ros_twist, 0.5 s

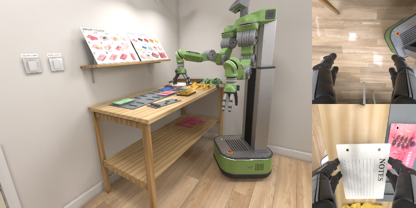R 559 56 99, 0 1 -100, 86 -52 -1, 110, tips 18 -64 147, 18 62 147, -18 62 147, -18 -64 147. L 290 508 7, 0 0 -100, -56 -83 0, 126, tips 18 74 147, 18 -74 147, -18 -74 147, -18 74 147. Base. Camera 655 1559 324, 9 -96 -25, -99 -8 -7

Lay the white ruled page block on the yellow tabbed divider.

right_twist: {linear: {x: 0.000, y: 0.003, z: 0.000}, angular: {x: 0.00, y: 0.00, z: 0.00}}
right_gripper: {position: 0.095}
right_thumb: {thumb_x: 0.000, thumb_y: 0.000, thumb_z: 0.000}
right_index: {index_x: 0.000, index_y: 0.000, index_z: 0.000}
right_middle: {middle_x: 0.000, middle_y: 0.000, middle_z: 0.000}
right_ring: {ring_x: 0.000, ring_y: 0.000, ring_z: 0.000}
left_twist: {linear: {x: 0.000, y: 0.003, z: -0.002}, angular: {x: 0.00, y: 0.00, z: 0.00}}
left_gripper: {position: 0.126}
left_thumb: {thumb_x: 0.000, thumb_y: 0.000, thumb_z: 0.000}
left_index: {index_x: 0.000, index_y: 0.000, index_z: 0.000}
left_middle: {middle_x: 0.000, middle_y: 0.000, middle_z: 0.000}
left_ring: {ring_x: 0.000, ring_y: 0.000, ring_z: 0.000}
cmd_vel: {linear: {x: 0.001, y: 0.000}, angular: {z: 0.000}}
